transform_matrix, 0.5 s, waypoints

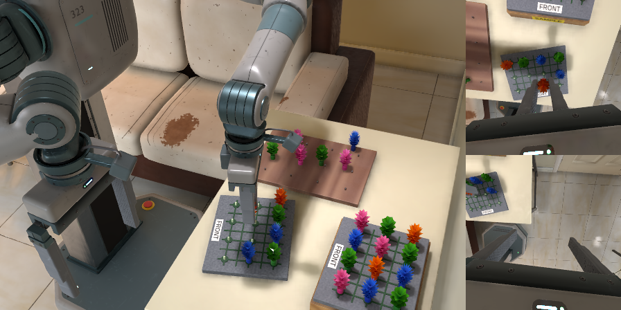R 489 -457 272, 0 0 -100, 0 -100 0, 128. L 573 -165 109, 0 0 -100, 34 -94 0, 26. Base. Camera 923 -758 867, -40 63 -66, 87 48 -7
right matrix: 1.000 0.000 -0.002 0.489 0.000 -1.000 0.000 -0.457 -0.002 0.000 -1.000 0.272; gripper: 0.128
left matrix: 0.941 0.339 -0.004 0.573 0.339 -0.941 0.000 -0.165 -0.003 -0.002 -1.000 0.109; gripper: 0.026
base: 0.000 0.000 0.000

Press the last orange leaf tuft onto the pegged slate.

right matrix: 1.000 0.000 -0.004 0.489 0.000 -1.000 0.002 -0.457 -0.004 -0.002 -1.000 0.272
left matrix: 0.941 0.340 -0.003 0.574 0.340 -0.941 0.000 -0.165 -0.002 -0.001 -1.000 0.089; gripper: 0.000
